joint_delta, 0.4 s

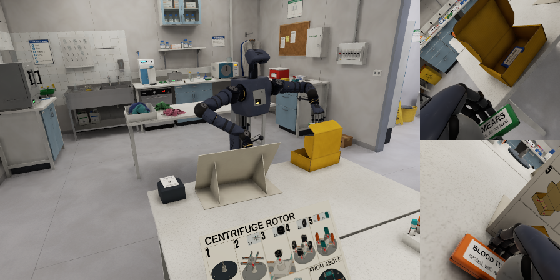R joints 66 77 -101 114 24 -50 86, 473 -386 15, 3 -1 -100, 96 -28 3, 41, tips 15 22 124, 21 78 125, 4 78 125, -12 78 121, -28 77 109. L joints 49 80 -55 133 66 -54 25, 429 250 173, 3 -2 -100, -86 51 -3, 32, tips 15 -25 124, 21 -71 125, 4 -71 125, -13 -72 121, -27 -69 109. Torso joints 723. Base. Camera 1486 -1397 726, -78 53 -34, 58 82 -5

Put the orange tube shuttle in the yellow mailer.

R502502501502502498498485t501519496i499487498m500494499r500497500l500499500 L500500500500500499500485t500489498i500506499m499504499r500501500l500499500 B500500500
